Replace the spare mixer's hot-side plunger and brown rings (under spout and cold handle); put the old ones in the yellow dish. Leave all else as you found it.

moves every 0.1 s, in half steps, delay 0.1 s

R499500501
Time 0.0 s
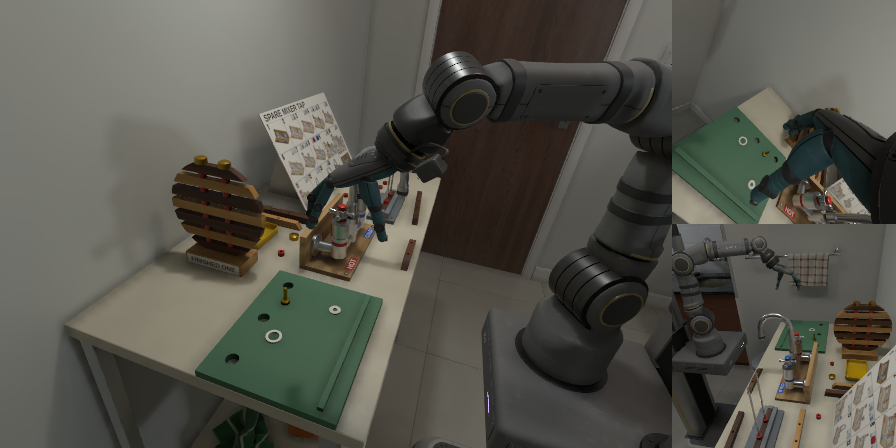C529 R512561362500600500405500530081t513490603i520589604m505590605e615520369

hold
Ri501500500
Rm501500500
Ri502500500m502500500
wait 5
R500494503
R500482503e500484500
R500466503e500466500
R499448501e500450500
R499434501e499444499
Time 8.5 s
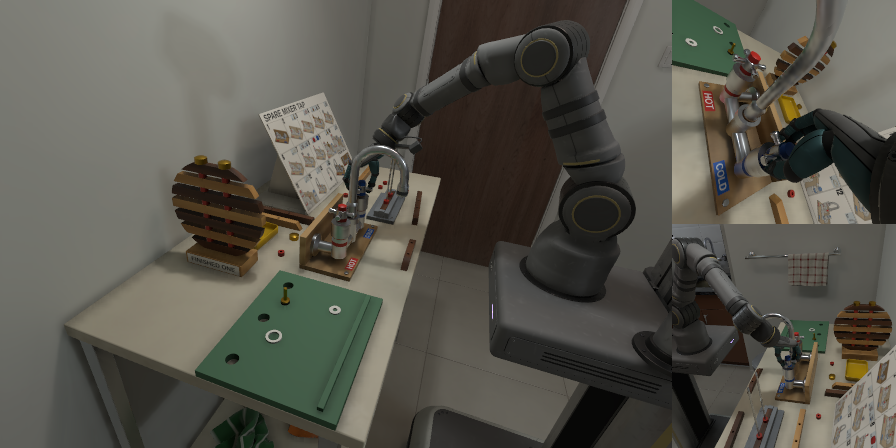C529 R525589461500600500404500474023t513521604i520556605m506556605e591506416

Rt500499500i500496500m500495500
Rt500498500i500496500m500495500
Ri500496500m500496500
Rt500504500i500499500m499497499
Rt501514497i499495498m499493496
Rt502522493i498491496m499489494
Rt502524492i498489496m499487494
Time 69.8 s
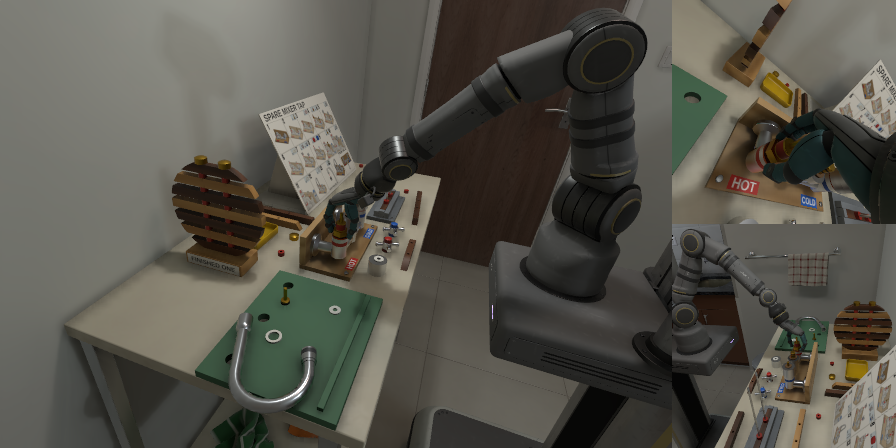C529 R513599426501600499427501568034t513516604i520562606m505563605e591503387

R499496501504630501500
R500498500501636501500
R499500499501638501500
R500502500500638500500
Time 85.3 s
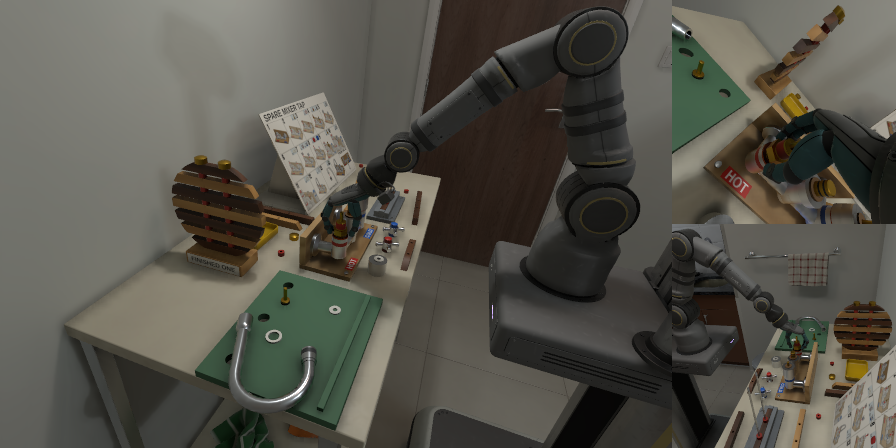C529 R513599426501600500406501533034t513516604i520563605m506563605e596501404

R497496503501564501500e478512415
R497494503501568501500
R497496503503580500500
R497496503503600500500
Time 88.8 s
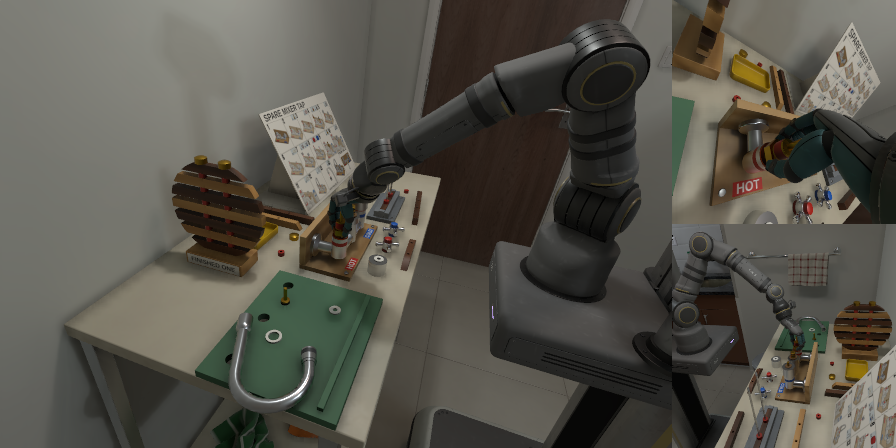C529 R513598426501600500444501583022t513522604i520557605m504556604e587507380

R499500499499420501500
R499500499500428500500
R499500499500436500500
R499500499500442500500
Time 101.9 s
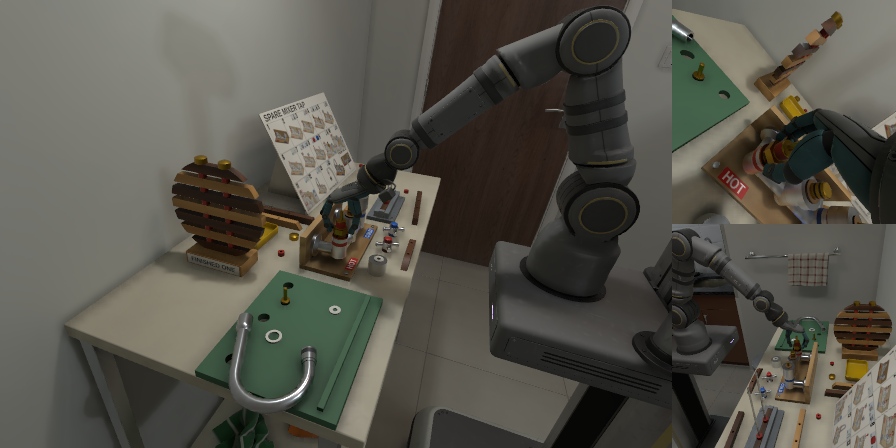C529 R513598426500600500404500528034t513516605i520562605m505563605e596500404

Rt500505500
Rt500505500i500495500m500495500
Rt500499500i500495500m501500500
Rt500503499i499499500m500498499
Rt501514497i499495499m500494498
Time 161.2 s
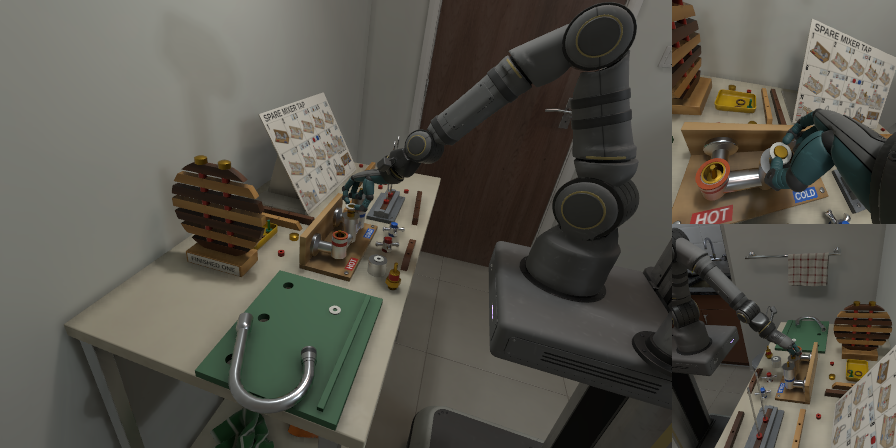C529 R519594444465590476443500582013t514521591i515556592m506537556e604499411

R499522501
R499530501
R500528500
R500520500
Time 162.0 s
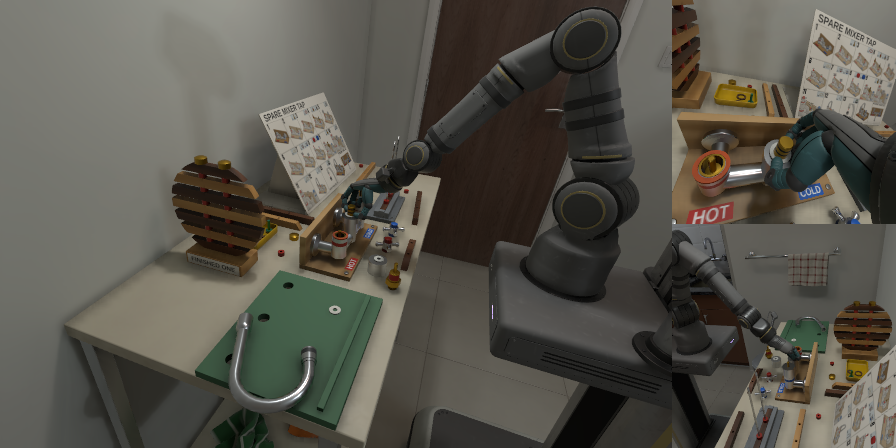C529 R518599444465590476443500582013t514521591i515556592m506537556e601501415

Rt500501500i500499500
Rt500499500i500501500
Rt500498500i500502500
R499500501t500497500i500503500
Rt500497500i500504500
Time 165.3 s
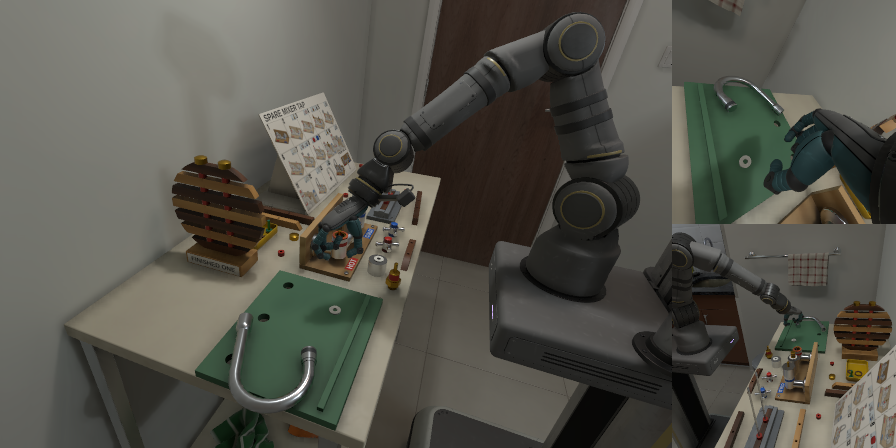C529 R511599388507598480404501472018t513518591i514561591m506537563e593506419

R499598483
R501568493
R500540497
hold
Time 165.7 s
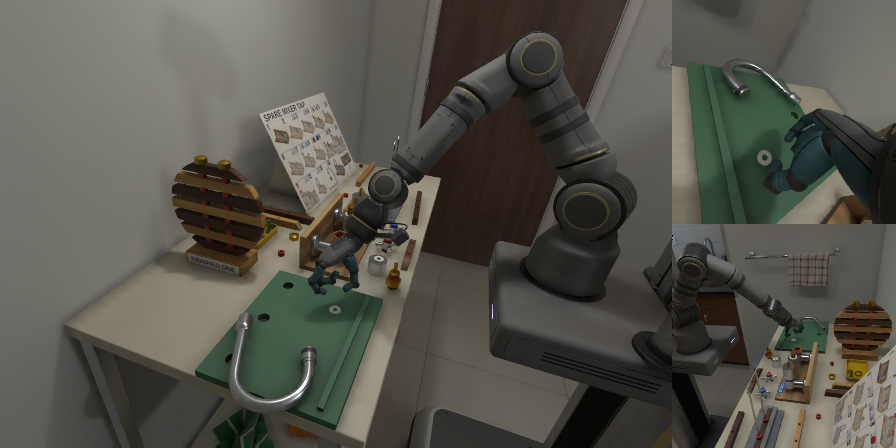C529 R511612386507598480404501472018t513518591i514561591m506537563e586512423

hold
hold
hold
R501518496
R504534490501502501500
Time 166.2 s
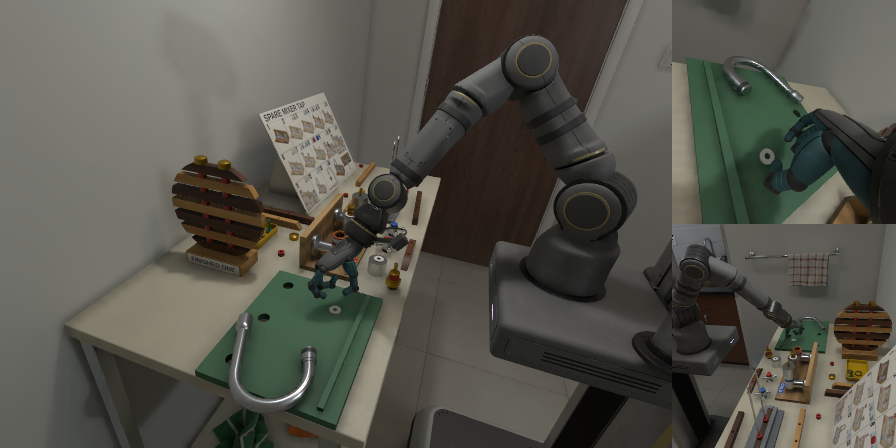C529 R510612386506598480404500472018t513518591i514561591m506537563e585513424

R504542490
R501536493
R501522499
hold
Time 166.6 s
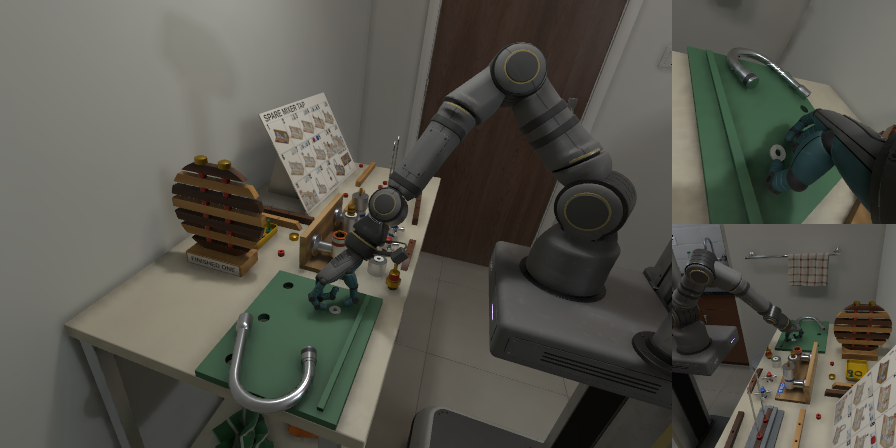C529 R511619384506598481404500472018t513518591i514561591m506537563e582517425

hold
hold
R500500500t501503499i500497500
Rt501505499i500495500
Rt501505500
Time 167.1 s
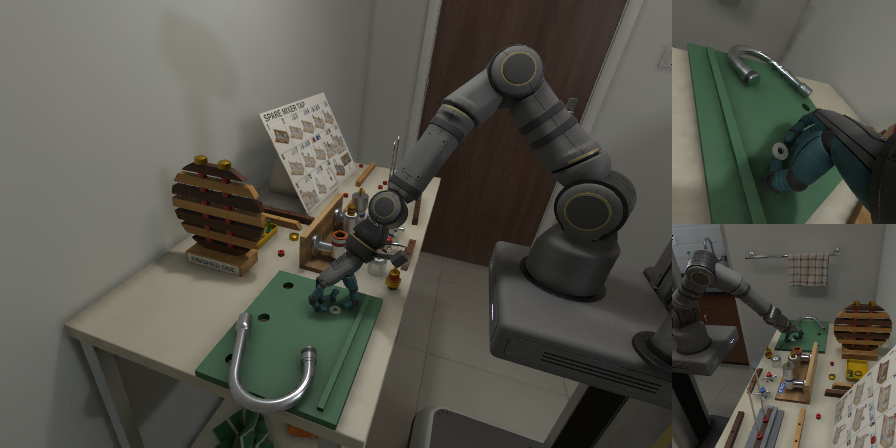C529 R511620384506598481404500472015t514520590i514558591m506537563e581517425

Ri501495500
Ri500495500
Rt500501500i500495500
Rt500502500i500499500
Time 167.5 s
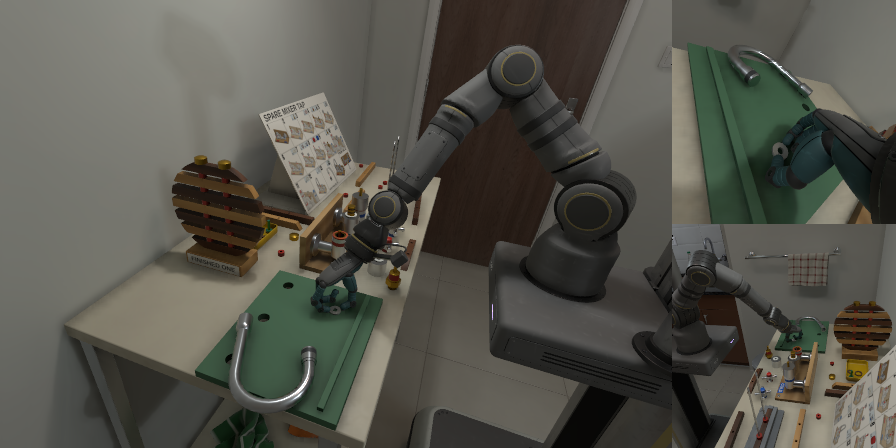C529 R511620384506598481404500473009t514523591i515554592m506537563e581517425

Rt500500499i500499499
Rt500502498i501497498m500500498
Rm500500497
R499498501t500503499i500496499
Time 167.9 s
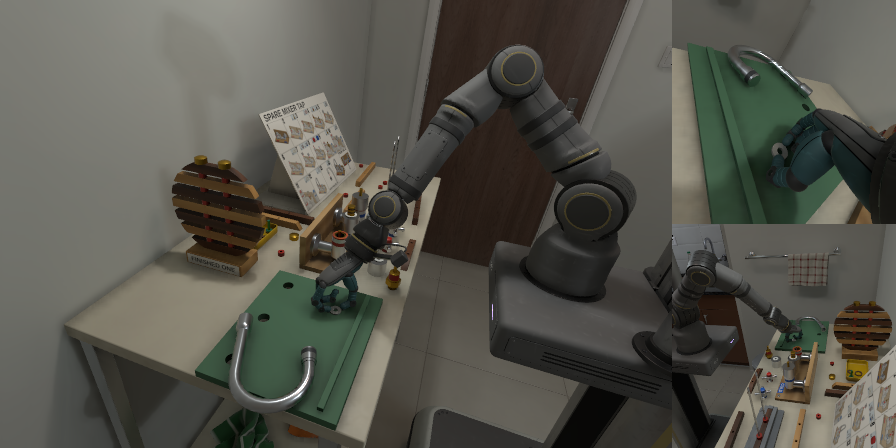C529 R511620384506598481404500472009t514523590i515553591m506537562e581517425

R499488501t500504499i500495499m500500497
R499478501i501494498m500500497
R501470501t501505498
R501470501t501506498m500500497
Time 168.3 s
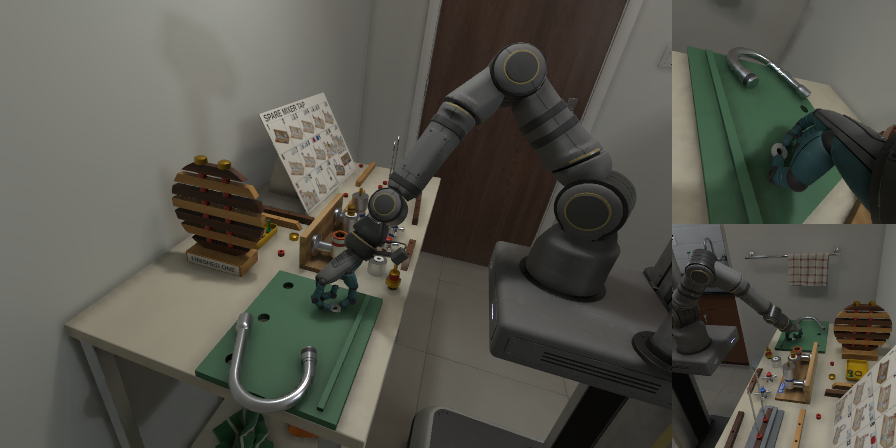C529 R511618384506598481404500472008t514524591i515552592m506537558e582516425

R501478501
hold
R500494500i501494497m500500498
hold
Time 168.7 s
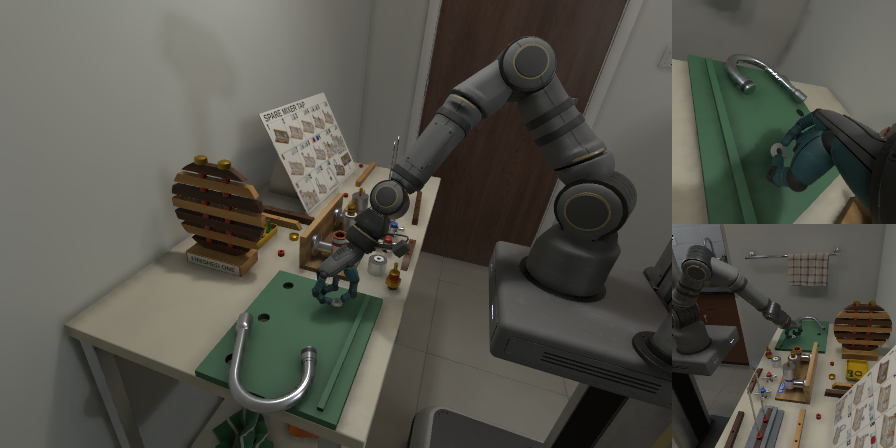C529 R511614384506598481404500473008t514524591i515552592m506537555e584513423

hold
Rm500501498
R499478504
R500442508
R504406522
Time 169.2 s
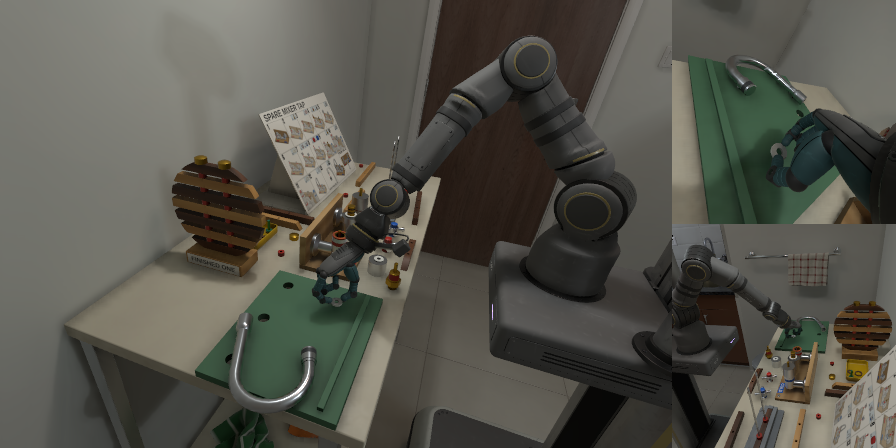C529 R511613384506598481404500472009t514524591i515552592m506538553e586511422

R509384541
R513384566500506500500
R517400591499520499500
R522424612499534499500
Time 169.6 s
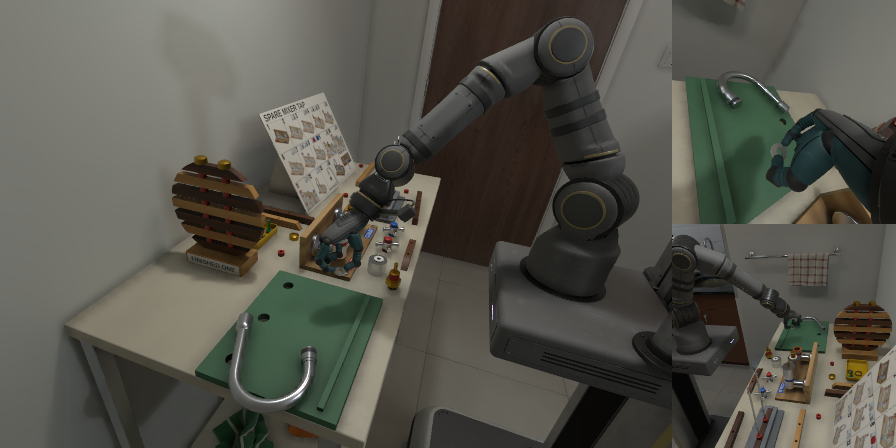C529 R512597389505598481404500473009t514524591i515552591m506538552e596505419

R524448628499542499500
R526466638500542500500
R527480642500540500500
R527486645500540500500
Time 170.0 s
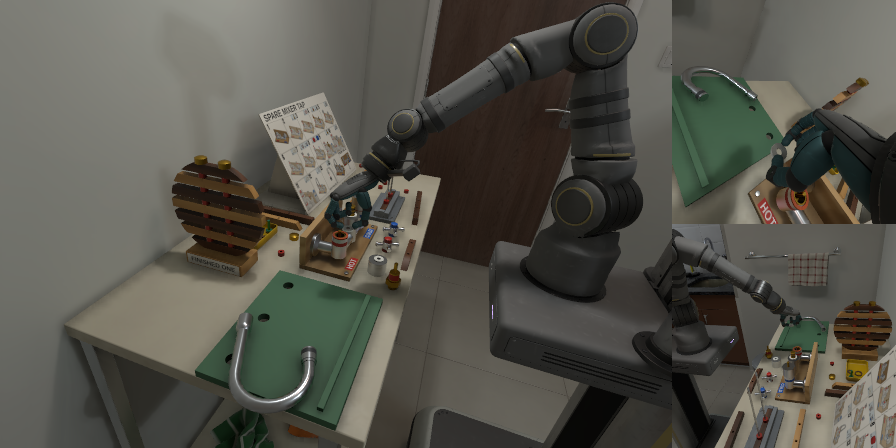C529 R515586409501598480400500493009t514524591i515552591m506538552e606500414

R527488645500538500500
R527490645500538500500
R527490645500538500500
R529490643500538500500
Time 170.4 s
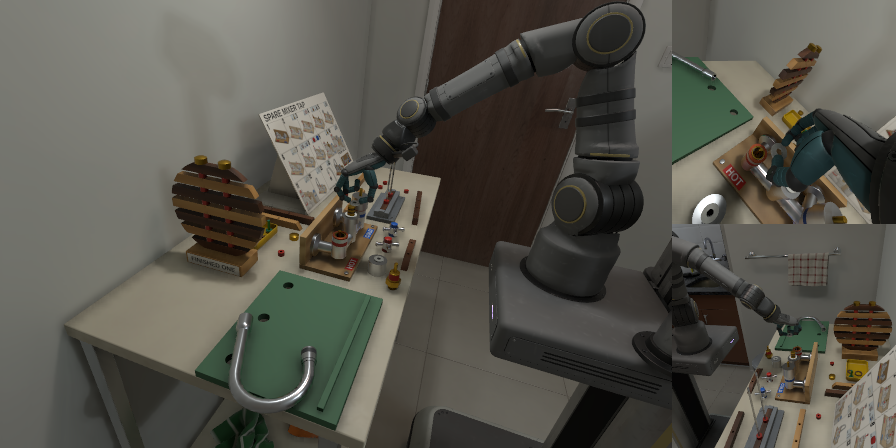C529 R519584432497598479401500515009t514524591i515552591m506538552e609499415

R526488643500538500500
R524502625500532500500
R518526593500524500500
R511538556501514499500
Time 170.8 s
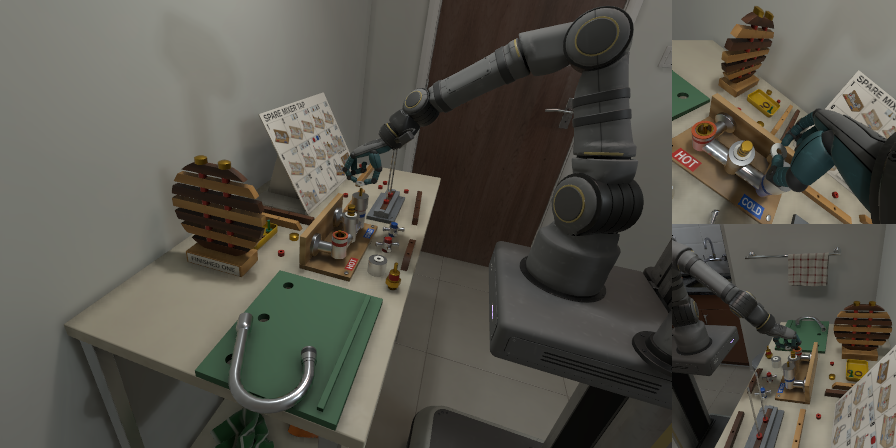C529 R524583457492598480407500537009t514524591i515552591m506538552e610502422

R504532525
hold
R499506501
hold
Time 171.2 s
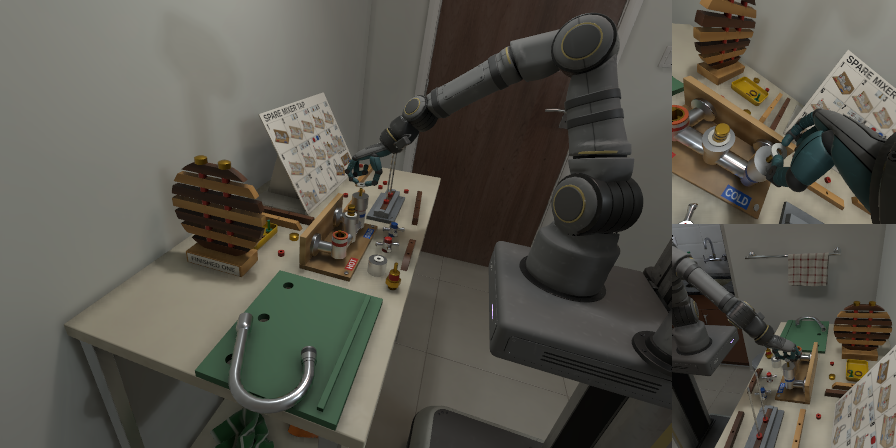C529 R525588462492598481409500541009t514524591i515552591m506538552e609503424

hold
R500504500
R500508500
R500510500
R500510500
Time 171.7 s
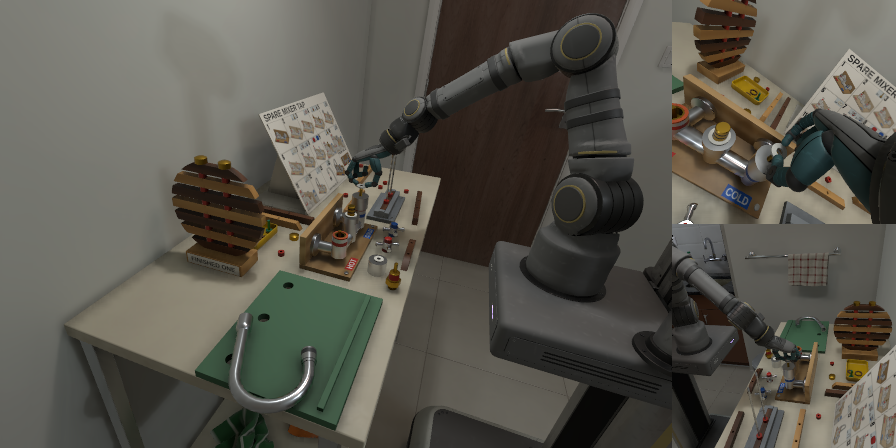C529 R525589462492598481409500541009t514524591i515552591m506538552e609503425

R500510500
R500510500
R500508500
hold
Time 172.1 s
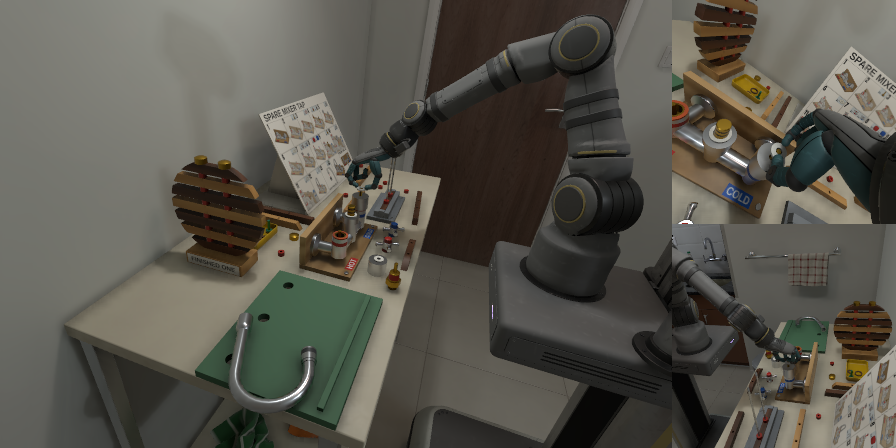C529 R525590462492598481409500541009t515524591i515552591m506538552e609504426

hold
hold
R500508500
R500516500
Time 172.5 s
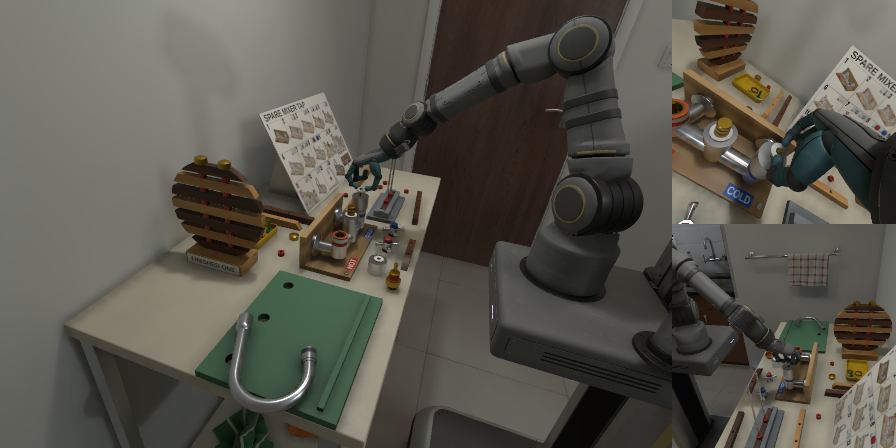C529 R525591462492598481409500541009t515524591i515552591m506538552e609504426

R500520500
R499520501
hold
hold
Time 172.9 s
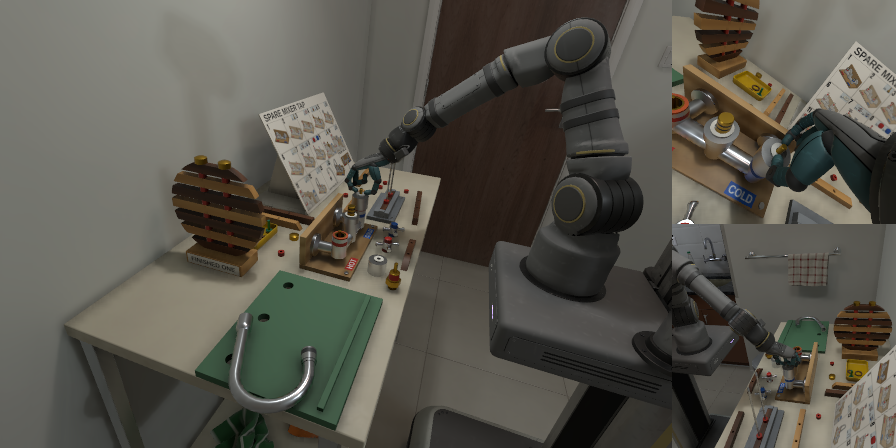C529 R525594462492598481409500541009t515524591i515552591m506538552e608505428

R500502500
hold
hold
Rt500505498i500496499
Rt500502499i500499499
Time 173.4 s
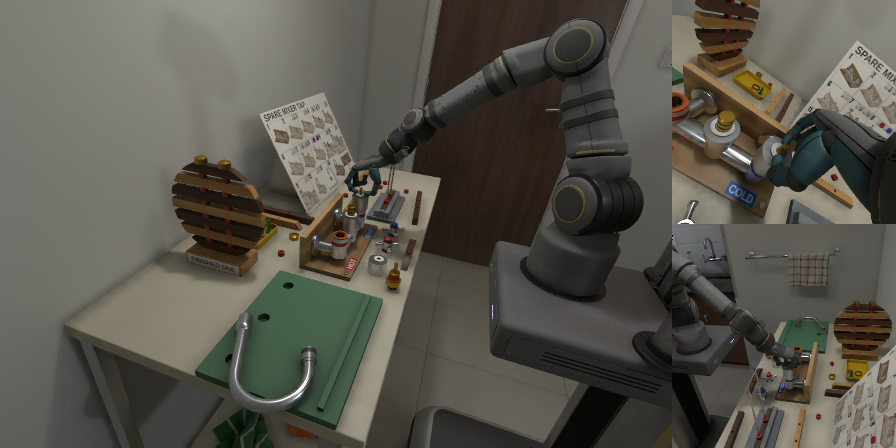C529 R525594462492598481409500541009t515524591i515552591m506538552e608505428

Rt500499500i500501500
Rt500498500
Rt500497500i500502500
Rt500497500i500503500
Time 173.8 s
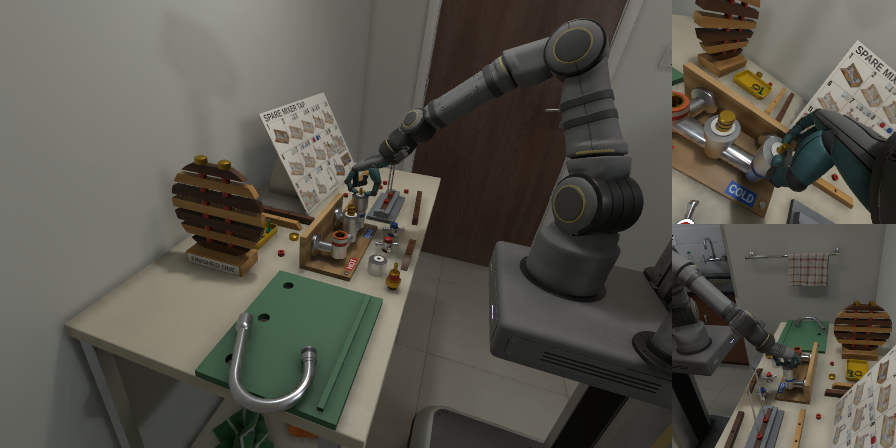C529 R525595462492598481409500541011t515522591i515553591m506538552e608505428

Rt499494500i499507500m500500502
Rt499494500m500499505
Rt499494500i499505500m500498506
Rm500499506
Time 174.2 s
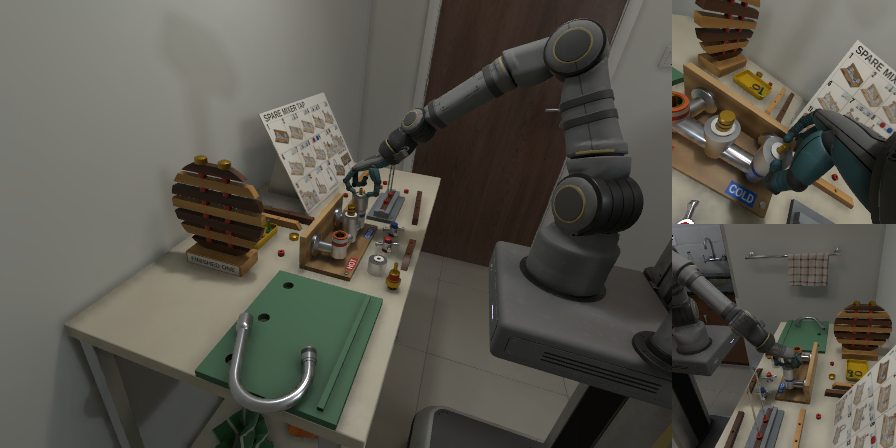C529 R525595462492598481409500541020t514516591i514560591m506537557e608505428

Rt499498500m500500505
Rt500501500m500501504
R499494501i500498500
R499476501t500504499i500496499m500500499
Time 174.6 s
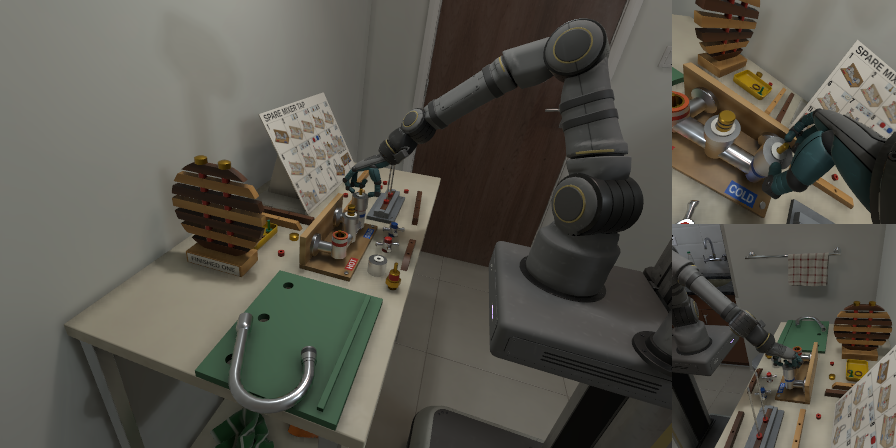C529 R525594462492598481409500541021t513515591i514561591m506537562e609505428

R499454501t500505499i501495499m500500497
R500434500t500502500i500502500m500500501
R500426500
R500444500
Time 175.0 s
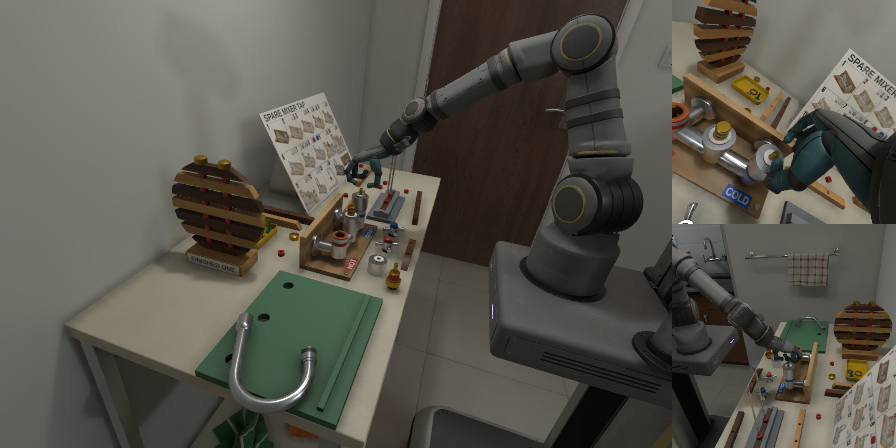C529 R525587462492598481409500541017t514519590i514559591m506537561e609503425

R500468500
hold
hold
hold
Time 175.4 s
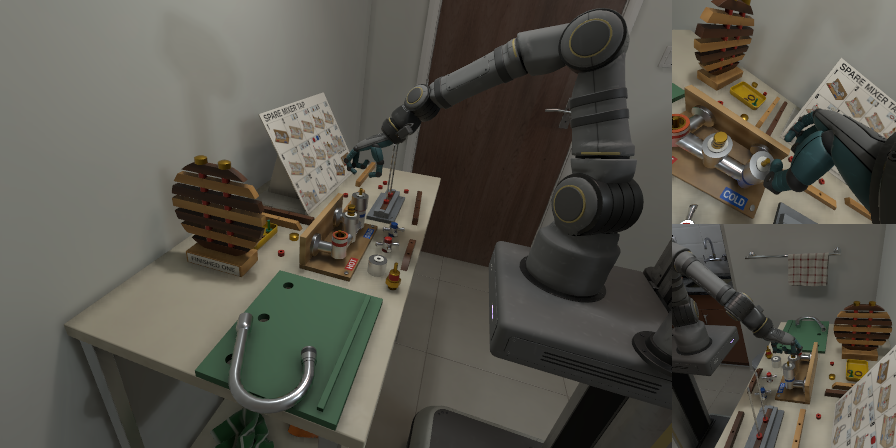C529 R525582462492598481409500541019t513518590i514561591m506537563e610501421

hold
Rt500500501i500501502
Rt501496507i500507509m499500509
Rt502488513i501517513m498509526
Rt500478512i504525510m499533539
Rt501478507i506519504m500550532
Rt499484501m502544516
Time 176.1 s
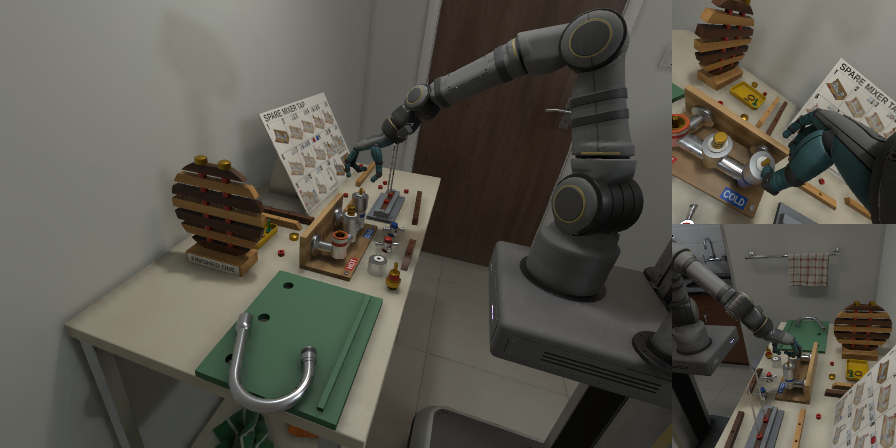C529 R525582462492598481409500541055t515502604i516584605m504554597e610501421

Rt498492499i503502500m502521504
Rt498496499i501501500m501509499
Rm500504499
R501494493500496500500t499508501i500495501m500496499
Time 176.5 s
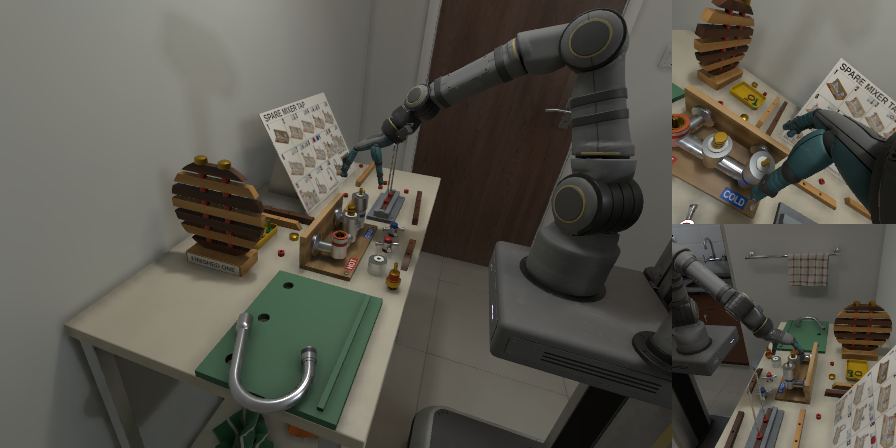C529 R525582462492598481409500541081t513491604i520588605m506586606e610501421

R506484479501486501500t500511501i500489501m500489500
R511480461503468503500t500512501i500487501m500488500
R515486448504446504500t500511500i500489500m500488500
R517496440506428505500t500510500i500490500m500490500
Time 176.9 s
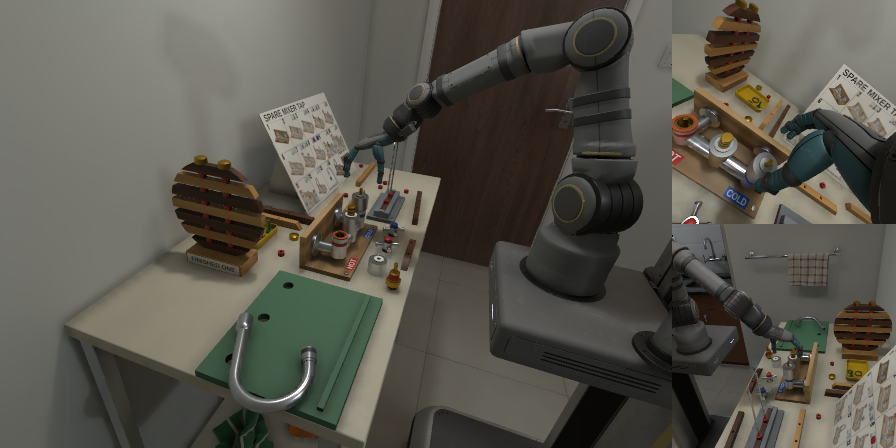C529 R526580459492598481406499535066t513500605i520578606m505579605e611500419

R520502431507418507500t500506500i500498500m500497500e521506522
R522506425507414507500t500501500m500499500
R524506421509412505500t500500499i500501500m500499500
R524508421509412505500t500511499i500494499m500493499
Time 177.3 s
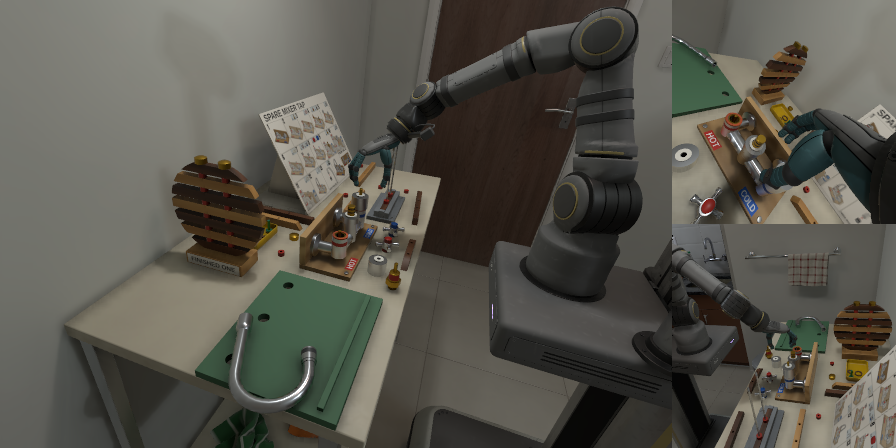C529 R530580447498599484401495487051t513508605i520572606m505572605e615501422

R522508420509414505500t500501500i500500499m500498500
R525508420507414507500t500502500i500500499m500499500
R525508420507414507500t500496500i501500500
R525510422507414507500i500498500
